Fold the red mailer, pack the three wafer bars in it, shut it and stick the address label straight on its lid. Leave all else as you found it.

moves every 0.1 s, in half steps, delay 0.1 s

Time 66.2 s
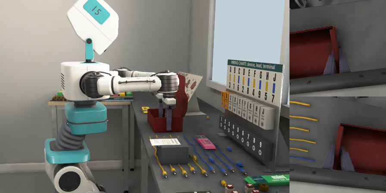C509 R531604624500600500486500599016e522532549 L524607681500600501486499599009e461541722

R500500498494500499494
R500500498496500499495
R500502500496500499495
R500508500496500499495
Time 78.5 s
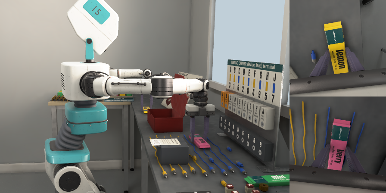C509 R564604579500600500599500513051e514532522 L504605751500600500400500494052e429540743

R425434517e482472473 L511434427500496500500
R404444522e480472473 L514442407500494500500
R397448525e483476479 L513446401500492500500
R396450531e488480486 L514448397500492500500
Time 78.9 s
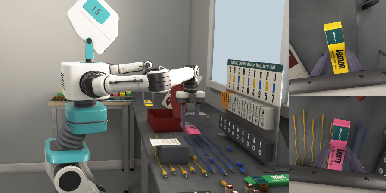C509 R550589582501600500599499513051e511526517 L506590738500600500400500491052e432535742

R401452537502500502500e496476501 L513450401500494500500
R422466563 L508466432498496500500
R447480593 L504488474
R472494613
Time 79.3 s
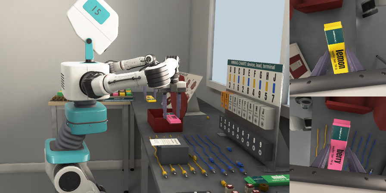C509 R530579591501600500599499513051e511521519 L508580718500600501401500486052e439531739

R492504618
R500508617e531488614
R502508620e521488615
R502508620
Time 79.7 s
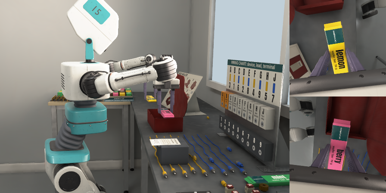C509 R526579616500600500599500513051e519518542 L509580718500600500401500486052e439531739

R502508620
R502508620502498498500
R502506616
R502504579
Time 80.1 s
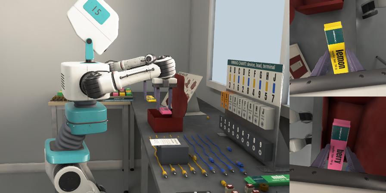C509 R525581642499600499599501514051e520517567 L509580718500600500401500486052e439531739

R501502531
hold
hold
R502500500
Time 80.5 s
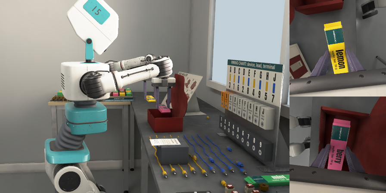C509 R525581652500600500599500514051e518518577 L509580718500600500401500486052e439531739

hold
R500514500
R500550500
R500580502
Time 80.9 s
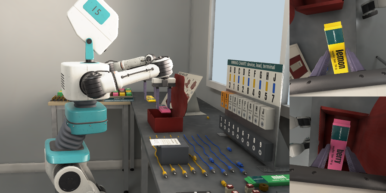C509 R525583652500600501599500514051e518519577 L509580718500600500401500486052e439531739

R500590502
R500580502
R500558502
R498534500500500500517
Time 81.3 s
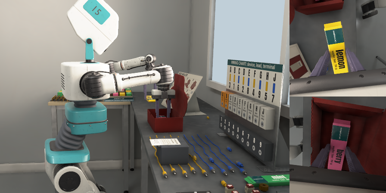C509 R525600652500600500599500514051e520528577 L509580718500600500401500486052e439531739

R500514500
hold
R500500500
hold
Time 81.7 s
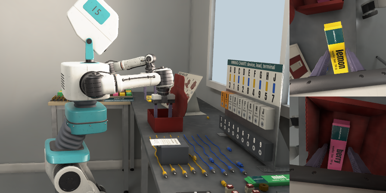C509 R525605653500600500599500514068e520530578 L509580718500600500401500486052e439531739

hold
R500446500
R499396496
R495382477501506496500e494430473
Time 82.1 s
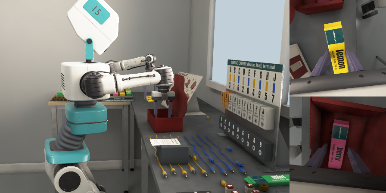C509 R525597653500600501599500514068e520528578 L509580718500600500401500486052e439531739

R491402452503516494500 L501500494
R490440418505528491500 L510500461
R490478391508538487500 L518502426e536492479
R504500379508540485500 L522504410
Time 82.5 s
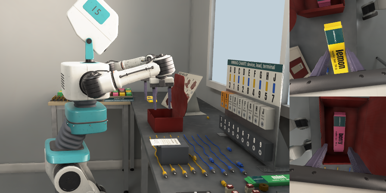C509 R524580639507600503600493498068e519515565 L510580713500600500401500486052e440531738

R521504380510536487500 L522504410
R538506384509530491500 L522504412
R552508387509526493500 L522504410
R558508389509526493500 L522504410
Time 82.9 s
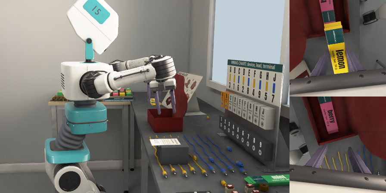C509 R530580614517598509595486472068e517516536 L515581693500600500401500486052e450530731

R558506389509526491500 L522504412
R560506390509526491500e441526398 L522504412
R559506390509526491500 L522504412
R559504392509526491500 L522504412
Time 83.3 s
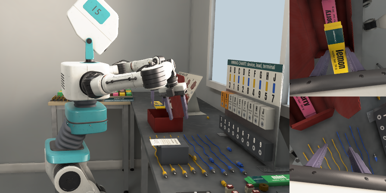C509 R543582589525596513587483453068e506523511 L520582673500600500401500486052e461530721

R557504391511524492500 L521506414
R558504389511524492500 L518522422
R558504389509526491500 L516542434
R558506389509526491500 L510564463
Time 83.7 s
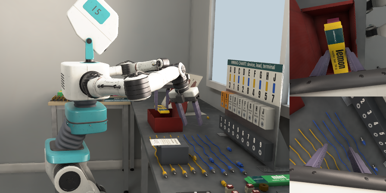C509 R556583565534593516575484436068e492530495 L524586656500600500401500486052e470530708

R559504390509526491500 L504578488
R560502390509526491500 L500566500
R559504390510526489500 L500542502500500500517
R558504389512526490500 L500520500
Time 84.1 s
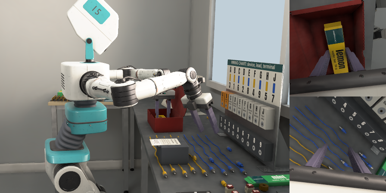C509 R569584541542589516560485421068e481535488 L525600653500600500401500486052e472537705

R558504389512526490500
R558504389509526491500
R558504389509526491500
R558504389510526489500
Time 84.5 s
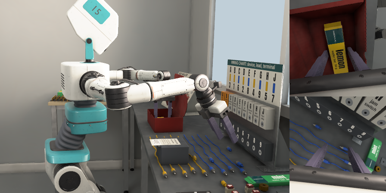C509 R582585517551585514543490410068e476536486 L525602652500600500401500486069e472538705

R558504388510526489500
R560504388509524491500
R559502390509524491500
R557502391509526491500
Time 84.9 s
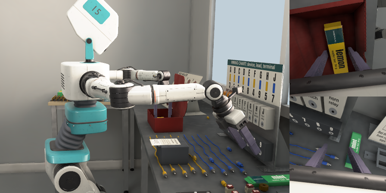C509 R595586492558580511525495403068e479536487 L525602652500600500401500486069e472538705

R554502399509524491500
R536502437505516493500
R516500478
hold
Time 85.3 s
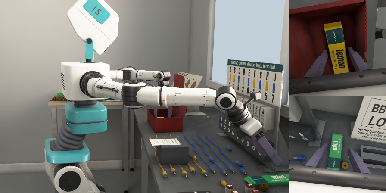C509 R604586474564577507511500401068e489536493 L525602652500600500401500486069e472538705

hold
Re496486497
hold
L500476500
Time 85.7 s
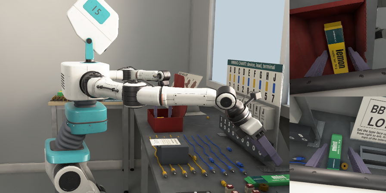C509 R604586475564577507510500401068e490536493 L525602652500600500401500486069e472538705

L500426500
L492396513500500500497
L476402541
R500500502 L464428573500500498500
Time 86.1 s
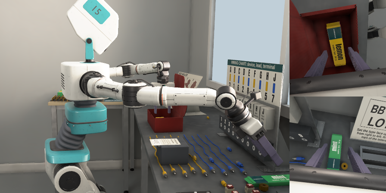C509 R604586474564577507510500401068e490536493 L524586655500600500401500486069e472532706

L458458599502500498500e441466580
L467470610502500498497e438466573
L493462612
L513452611502500500497
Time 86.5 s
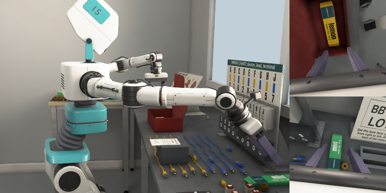C509 R604586475564577507511500401068e490536493 L517576676503600501401503486063e460524721

L526446609504500501500e473464516
L530444608504500499497e481460507
L532442608e488466500
L530444608502500498497
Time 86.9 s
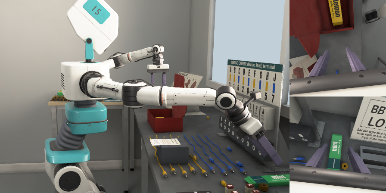C509 R604586475564577507510500401068e490536493 L522564700503600502401504486057e453518726

L530444606
L525456585504500499497
L514478543
L504494511504500499497
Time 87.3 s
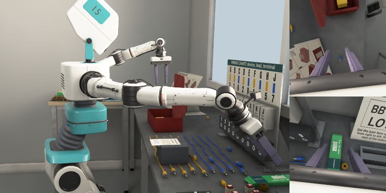C509 R604586475564577507510500401068e490536493 L527553720504600503401504486051e454512724

L500500500502500498500
hold
hold
R501544504
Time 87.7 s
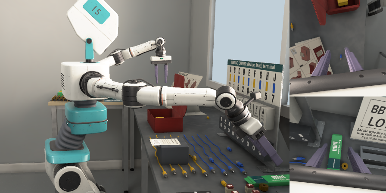C509 R604586475564577507510500401068e490536493 L527553720505600504401505486048e454512723

R503586509500498500497
R503594507 L502502498500500500497
R500574502 L502502498500500500497
R498540500500500500497 L500500500
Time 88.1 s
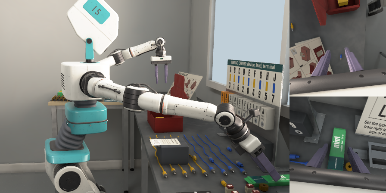C509 R605602476564577507511500401065e491539494 L527553720505600504401505486048e454512723

R500512500
R500500500500500500497
hold
R500500500500500500497
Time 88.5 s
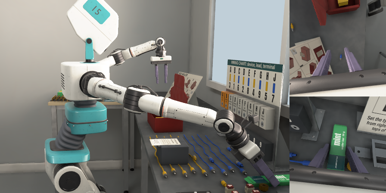C509 R605605476564576507511500401059e491541495 L527553720505600504401505486045e454512723

hold
R500500500500500500497
hold
R500500500500500500497
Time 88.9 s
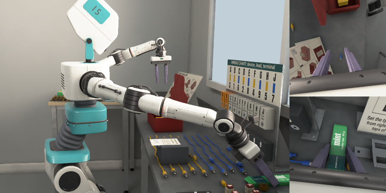C509 R605605476564576507511500401053e491541495 L527553720505600504401505486045e454512723

hold
R500500500500500500497
hold
R500494500
R498468500
R492440501
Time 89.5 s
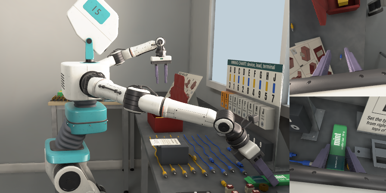C509 R605605476564577507512500401051e491541495 L527553720505600504401505486045e454512723

R461432504
R428438507
R405446512
R401454525502498500500
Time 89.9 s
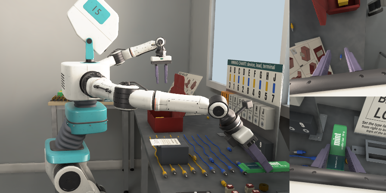C509 R596592477564576507511499401051e480537487 L527553720505600504401505486045e454512723

R413464555502486502500
R426476584499474504500e436504482
R441488604499468504500e457506489
R452492612502466502500e472504496
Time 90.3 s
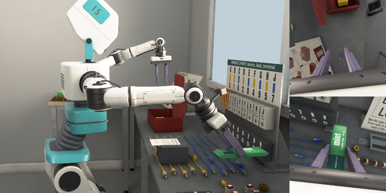C509 R577584487563577512520499402051e460537481 L527553720505600504401505486045e454512723

R456494617502464502500e482500499
R456494617500464502500e490500500
R454496616499466504500e496502499
R454496614499466504500e502502500
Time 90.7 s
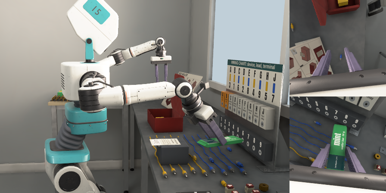C509 R567582512557578527544499410051e455537480 L527553720505600504401505486045e454512723

R456494615502466502500e510502502
R454494614502466502500
R454494612500466502500
R454494612499468504500
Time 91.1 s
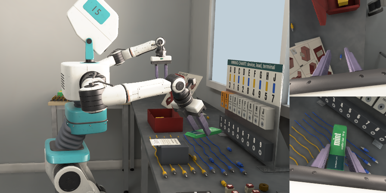C509 R557581536547579539565499424051e456537480 L527553720505600504401505486045e454512723

R455494610499468504500
R455494610500466502500
R453492610500466502500
R453492610500468502500
